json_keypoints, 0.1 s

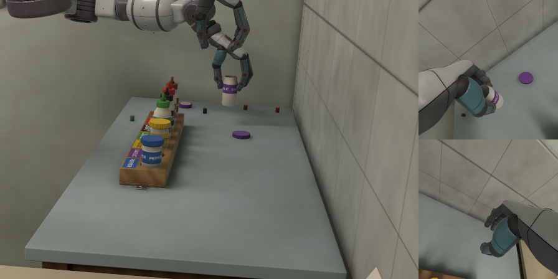R 778 68 337, 0 0 -100, 100 3 0, 46, tips 21 24 153, 34 91 154, 9 91 154. L 739 568 133, 1 1 -100, -100 -8 -1, 40, tips 21 -27 153, 34 -87 154, 9 -87 154. Base. Camera 1040 -1432 554, -17 94 -29, 98 20 7
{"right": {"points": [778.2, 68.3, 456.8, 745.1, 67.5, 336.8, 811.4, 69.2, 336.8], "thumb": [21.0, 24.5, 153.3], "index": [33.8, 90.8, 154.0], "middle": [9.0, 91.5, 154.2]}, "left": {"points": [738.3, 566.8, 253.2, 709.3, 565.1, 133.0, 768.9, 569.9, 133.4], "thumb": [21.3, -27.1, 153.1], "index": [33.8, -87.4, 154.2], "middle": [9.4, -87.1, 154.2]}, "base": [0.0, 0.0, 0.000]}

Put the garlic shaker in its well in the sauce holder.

{"right": {"points": [778.0, 68.1, 456.9, 745.0, 67.2, 336.9, 811.2, 69.0, 336.9], "thumb": [21.0, 24.5, 153.4], "middle": [9.0, 91.2, 154.2]}, "left": {"points": [727.6, 517.3, 266.6, 705.5, 515.5, 146.6, 750.4, 518.4, 146.7], "thumb": [22.2, -40.9, 150.6], "index": [32.7, -79.0, 152.4], "middle": [9.2, -80.5, 152.3]}, "base": [-0.2, 0.0, 0.000]}
